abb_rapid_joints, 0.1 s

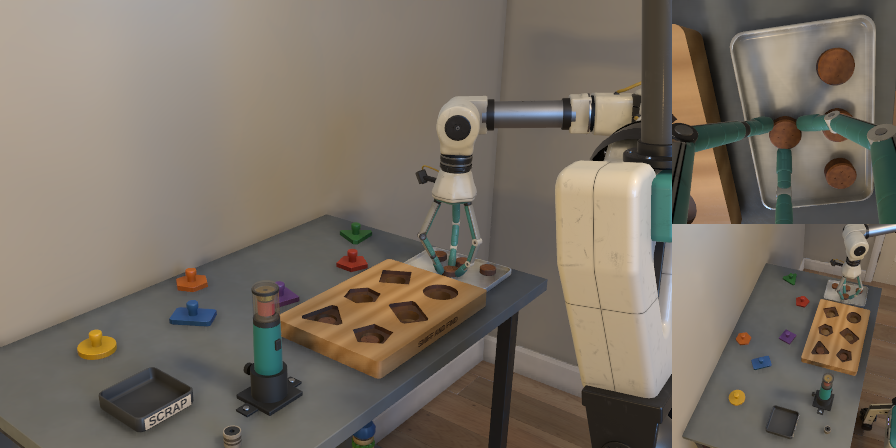R joints 83 77 -80 104 -94 87 -24, 477 -383 799, 0 0 -100, -63 -78 0, 26, tips 0 -18 199, 18 10 199, -17 10 200. Torso joints 250. Base. Camera -184 850 1425, 57 -74 -36, -80 -61 0
MoveAbsJ [83.0,77.2,-79.7,104.3,-94.3,86.8,-24.2], vmax, fine, tool0;
g_MoveTo 26.2;
Set_thumb [0.0,-18.1,199.5];
Set_index [17.5,10.2,199.3];
Set_middle [-17.3,10.3,199.7];
Set_torso [250.2];
Set_base [0.0,0.0,0.0];

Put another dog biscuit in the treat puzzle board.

MoveAbsJ [83.6,77.2,-79.2,104.5,-93.9,87.9,-24.6], vmax, fine, tool0;
g_MoveTo 10.3;
Set_thumb [0.0,-10.8,197.1];
Set_index [8.7,4.6,196.3];
Set_middle [-7.1,3.6,196.1];
Set_base [0.0,0.1,0.0];
